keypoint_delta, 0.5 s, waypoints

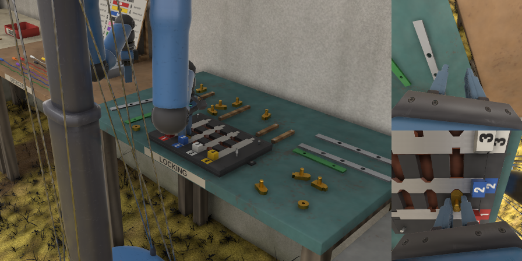R -38 731 1460, 0 100 1, -59 1 -80, 21. L -279 679 1859, 0 100 0, -20 0 98, 37. Base. Camera 769, 0 44 90, 100 0 0

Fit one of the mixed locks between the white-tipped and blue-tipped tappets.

R513464503507501503493501496 L500500500 B500500500
